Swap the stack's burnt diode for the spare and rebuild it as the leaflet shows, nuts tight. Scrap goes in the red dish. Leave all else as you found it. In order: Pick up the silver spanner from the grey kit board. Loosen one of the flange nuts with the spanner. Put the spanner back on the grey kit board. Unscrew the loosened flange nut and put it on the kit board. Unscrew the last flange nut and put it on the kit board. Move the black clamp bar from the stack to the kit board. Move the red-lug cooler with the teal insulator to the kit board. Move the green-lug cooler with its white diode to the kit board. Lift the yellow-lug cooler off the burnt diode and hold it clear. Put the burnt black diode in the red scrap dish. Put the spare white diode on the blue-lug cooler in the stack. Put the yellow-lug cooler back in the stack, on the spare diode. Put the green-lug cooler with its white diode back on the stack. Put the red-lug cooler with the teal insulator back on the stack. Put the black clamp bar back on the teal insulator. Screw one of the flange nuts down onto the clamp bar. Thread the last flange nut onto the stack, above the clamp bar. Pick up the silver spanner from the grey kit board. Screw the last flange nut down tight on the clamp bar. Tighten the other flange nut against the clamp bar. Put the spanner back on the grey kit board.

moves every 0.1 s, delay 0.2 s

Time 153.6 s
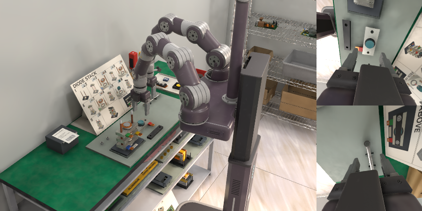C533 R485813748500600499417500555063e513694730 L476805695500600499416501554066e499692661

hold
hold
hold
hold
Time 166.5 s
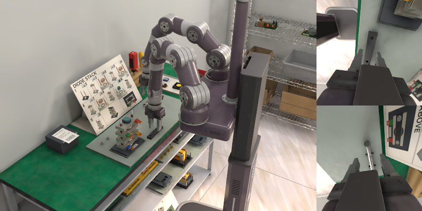C533 R485813748500600499417500555063e513694730 L495821678500600500416500554039e504696662

L501506499
L500501499
hold
hold
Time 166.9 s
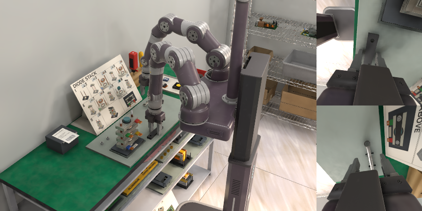C533 R485813748500600499417500555063e513694730 L495825678500600500416500554039e504700663

hold
hold
hold
L501499499500500500461
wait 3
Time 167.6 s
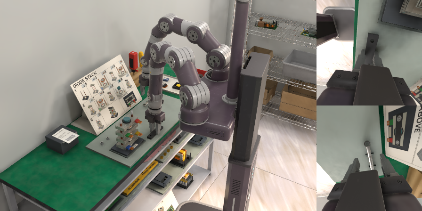C533 R485813748500600499417500555063e513694730 L495825678500600500416500554026e504700663

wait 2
L500489499
L500478499
L498465498
L497455497
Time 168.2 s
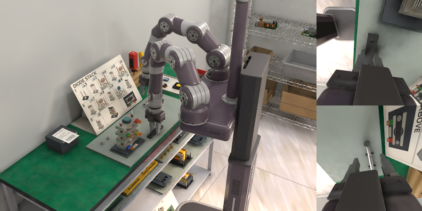C533 R485813748500600499417500555063e513694730 L494820678500600500416500554026e505696662

L495448495
L493446492
L490445491
L489446490499500499500
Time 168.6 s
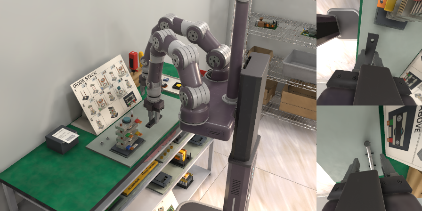C533 R485813748500600499417500555063e513694730 L492800676499600501416499554026e507678653

L485447488
L481450485
L475456479
L469463475
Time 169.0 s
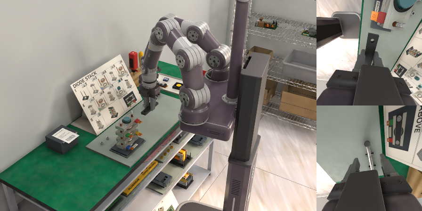C533 R485813748500600499417500555063e513694730 L486778672500600500416500554026e510663640

L466474473
L466484473
L473492478
L481497484
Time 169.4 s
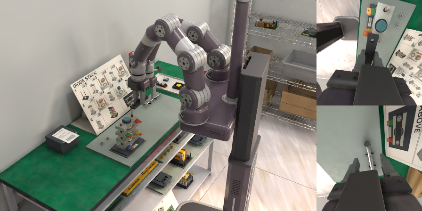C533 R485813747500600499417500555063e513694730 L472766661501600500416500554026e508658630

L480503484
L477508480
L482514484
L490517491
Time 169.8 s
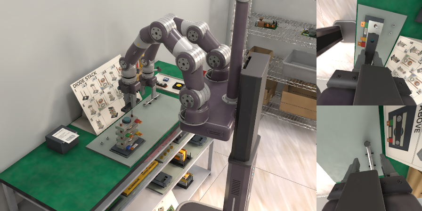C533 R485813748500600499417500555063e513694730 L463768653501600500416501554026e503660628

L497512496
hold
hold
L501498499
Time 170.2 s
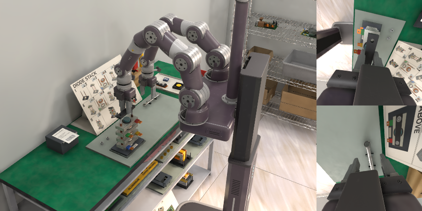C533 R484813748500600500417500555063e513694730 L460773651500600499416501554026e499663628

hold
hold
hold
hold
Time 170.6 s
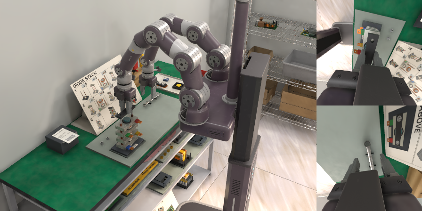C533 R485813747500600500417500555063e513694730 L460773651500600499416500554026e499663628

hold
L502503499501500500500
L502507499
L501508499
L501506500
hold
